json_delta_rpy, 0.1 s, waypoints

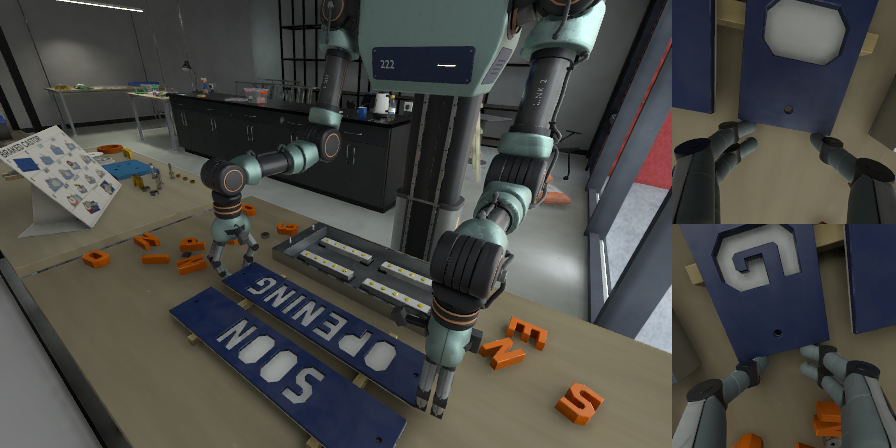R 476 -257 29, 0 -1 -100, 98 -20 1, 34, tips 0 -25 145, 12 26 147, -12 25 146. L 476 252 29, 0 2 -100, -99 -14 0, 58, tips 0 38 145, 12 -38 147, -12 -37 147. Base. Camera 828 301 479, -72 -52 -46, -60 80 3

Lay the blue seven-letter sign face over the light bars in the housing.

{"right": {"position": {"x": -5.5, "y": 7.7, "z": 18.7}, "rotation": {"roll": 0.7, "pitch": -0.1, "yaw": 0.0}, "thumb": {"thumb_x": 0.0, "thumb_y": -2.0, "thumb_z": 0.0}, "index": {"index_x": 0.0, "index_y": -0.9, "index_z": -0.2}, "middle": {"middle_x": 0.0, "middle_y": -0.1, "middle_z": 0.1}}, "left": {"position": {"x": -0.1, "y": -0.1, "z": 18.7}, "rotation": {"roll": -0.6, "pitch": -0.1, "yaw": -0.3}, "thumb": {"thumb_x": 0.0, "thumb_y": 0.6, "thumb_z": -0.1}, "index": {"index_x": 0.0, "index_y": 0.5, "index_z": -0.1}, "middle": {"middle_x": 0.0, "middle_y": -0.4, "middle_z": 0.0}}, "base": {"forward": -0.3, "left": 0.7, "turn_left": 0.0}}
